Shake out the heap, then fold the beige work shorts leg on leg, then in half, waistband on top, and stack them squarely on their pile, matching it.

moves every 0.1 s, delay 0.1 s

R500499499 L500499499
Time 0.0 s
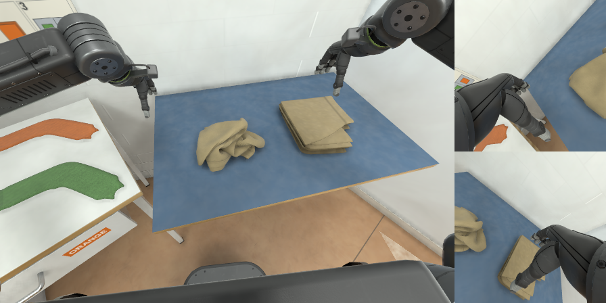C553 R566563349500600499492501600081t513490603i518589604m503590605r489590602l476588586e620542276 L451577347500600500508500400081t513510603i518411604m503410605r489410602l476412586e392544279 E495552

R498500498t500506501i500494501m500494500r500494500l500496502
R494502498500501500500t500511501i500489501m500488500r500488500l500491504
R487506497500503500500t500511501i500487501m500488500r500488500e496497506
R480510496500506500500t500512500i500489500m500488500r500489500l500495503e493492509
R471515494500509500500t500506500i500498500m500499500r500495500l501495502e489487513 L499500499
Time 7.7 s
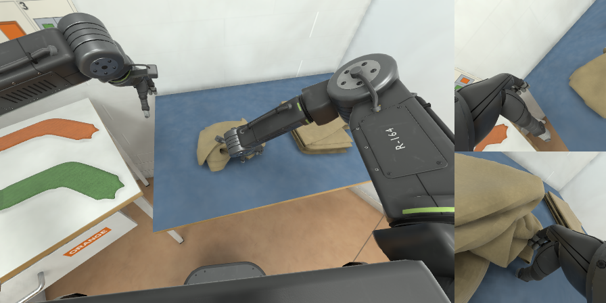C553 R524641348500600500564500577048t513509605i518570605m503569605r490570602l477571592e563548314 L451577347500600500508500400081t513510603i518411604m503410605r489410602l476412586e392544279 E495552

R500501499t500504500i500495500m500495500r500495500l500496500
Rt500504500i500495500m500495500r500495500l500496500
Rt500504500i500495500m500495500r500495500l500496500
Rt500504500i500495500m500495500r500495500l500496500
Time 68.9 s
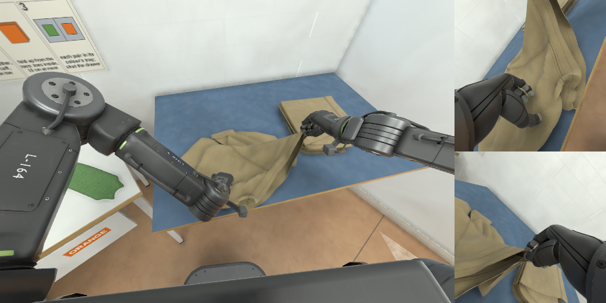C553 R563600338491595529473469591000t513540603i518550605m503541606r489539602l477540592e629553254 L502637307500600501474501403035t511485604i519437605m501437605r489437602l477435592e436551304 E495552

hold
Li499501500m501500500
hold
hold
L499501500t501499500m501500500
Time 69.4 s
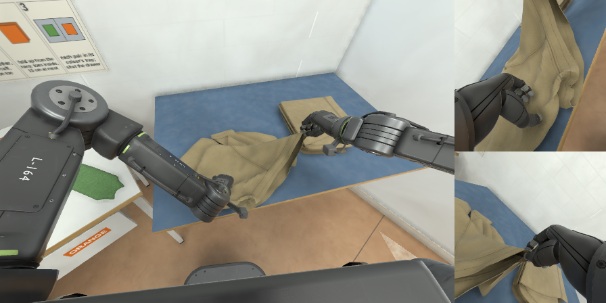C552 R563600338491595529473469591000t513540603i518550605m503541606r489539602l477540592e629553254 L502638307500600500474500403035t512485604i518437605m501437605r490437602l477435592e436553304 E495552

L499503500m502500500e497508499
L499504499e494511499
L499505499e494515498
L499505499e494511499
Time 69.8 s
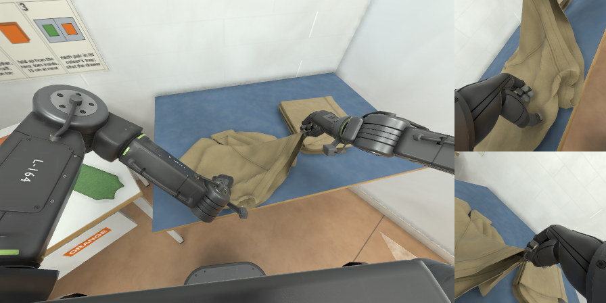C552 R563600338491595529473469591000t513540603i518550605m503541606r489539602l477540592e629553254 L502639307500600501474500403034t512484604i518438605m503437605r490437602l477435592e435555304 E495552

L500505499
L500505499
L500505499
L499505499
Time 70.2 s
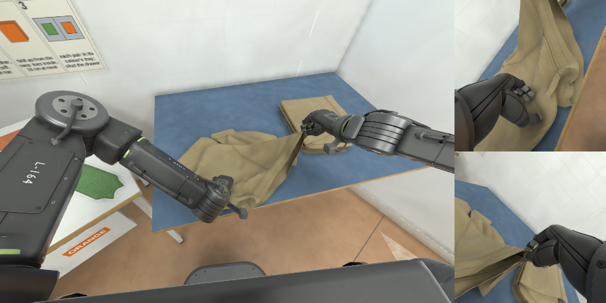C552 R563599338491595529473469591000t513540603i518550605m503541606r489539602l477540592e629553254 L502640307500600500474500403034t512484604i518438605m503437605r490437602l477435592e434558304 E495552

L499505499
L499499499
L499499499
hold
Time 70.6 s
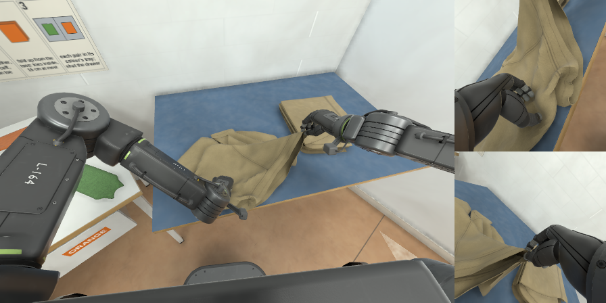C552 R563599338491595529473469591000t513540603i518550605m503541606r489539602l477540592e629553255 L502641307500600501474501403034t512484604i518438605m503437605r490437602l477435592e434558304 E495552

Lt500501501
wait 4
L498500500t501501500
L497501502
L495501506500499500500
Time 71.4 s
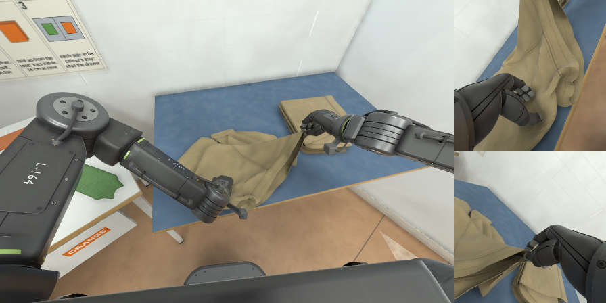C552 R563599338491595529473469591000t513540603i518550605m503541606r489539602l477540592e629553254 L502641308500600500474500403034t513484605i518438605m503437605r490437602l477435592e434558304 E495552

L493501509500498500500
L490501513500496500500
L489501516500496499500t499499499
L488501517500496499500i500499500
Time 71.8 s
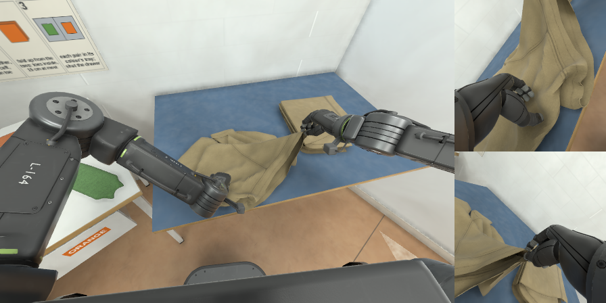C552 R563599338491595529473469591000t513540603i518550605m503541606r489539602l477540592e629553255 L500641311500600500477500403035t514485605i518438605m504437605r490437602l477435592e432558304 E495552

L488500517500496500500t498498499
L487500517500495500500
L488501517500496500500t499499500
L488501517500496500500
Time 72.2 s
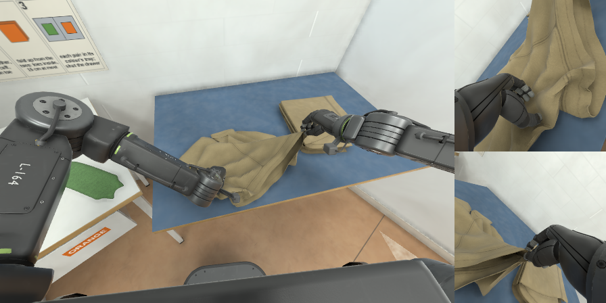C552 R563599338491595529473469591000t513540603i518550605m503541606r489539602l477540592e629553254 L496641317500600500482500402034t512484604i518438605m504438605r490437602l477435592e428557303 E495552

L488501517500496500500m499499500
L488501517500495500500t500499501
L487501517500495500500i500498501
L488501515500496500500r500500501
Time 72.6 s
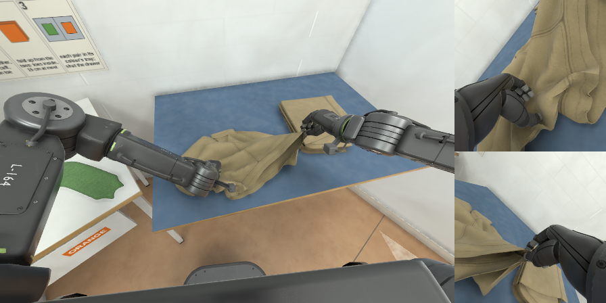C552 R563599338491595529473469591000t513540603i518550605m503541606r489539602l477540592e629553254 L492641324500600500487500401034t512484605i518438605m503437605r490437602l477435592e425557302 E495552

L490501513500497500500
L493501509m500500501
L495501506
L497501503500499500500
